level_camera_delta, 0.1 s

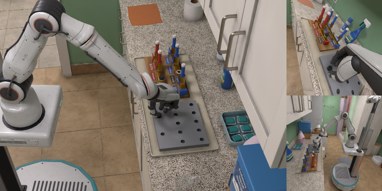R 69 1293 1194, 0 100 0, 67 0 74, 28, tips 22 42 176, 34 91 178, 9 91 177, -14 57 94, -30 55 84. Camera 1352, 0 71 71, 100 0 0

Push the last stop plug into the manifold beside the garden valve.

R497512503500501500492t500504499i500497499m500498499r500500499l500500499
